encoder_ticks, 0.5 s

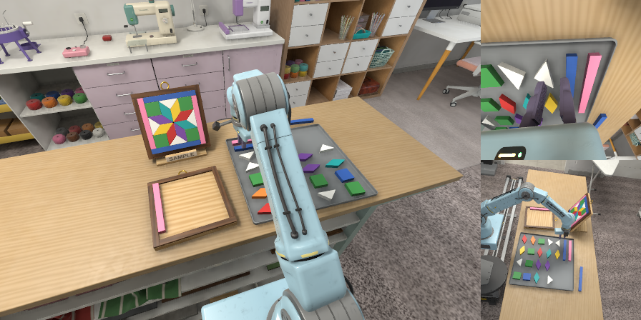R joints -2 48 -12 76 -7 67 52, 674 -42 928, -1 1 -100, 99 14 -1, 23. Torso joints 516. Base. Head -17 45. Camera 18 160 1506, 68 -21 -71, -29 -96 0
2021,2600,1916,2914,1963,2806,2644,23,516,0,0,2048,1854,2559

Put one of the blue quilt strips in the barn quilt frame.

2057,2673,1887,2808,1983,2851,2701,23,516,0,0,2048,1854,2559
